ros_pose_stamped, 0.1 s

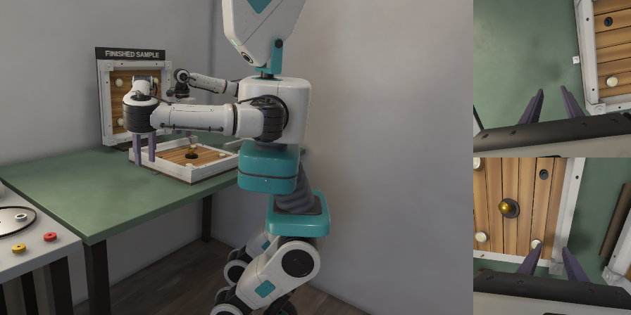R 461 -384 95, -3 -5 -100, 87 -49 0, 53. L 466 41 94, 0 -1 -100, -52 -85 0, 45. Base. Camera 0 1104 476, 13 -94 -30, -99 -15 6
right_pose: {position: {x: 0.4607, y: -0.3843, z: 0.0954}, orientation: {x: 0.862, y: 0.506, z: -0.025, w: 0.015}}
right_gripper: {position: 0.0530}
left_pose: {position: {x: 0.4660, y: 0.0408, z: 0.0945}, orientation: {x: 0.962, y: -0.272, z: 0.001, w: 0.003}}
left_gripper: {position: 0.0452}
base: {forward: 0.0000, left: 0.0000, turn_left: 0.000}

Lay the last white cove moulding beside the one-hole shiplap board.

right_pose: {position: {x: 0.4215, y: -0.4230, z: 0.0964}, orientation: {x: 0.862, y: 0.507, z: -0.024, w: 0.011}}
left_pose: {position: {x: 0.4662, y: 0.0411, z: 0.0944}, orientation: {x: 0.962, y: -0.272, z: 0.001, w: 0.002}}
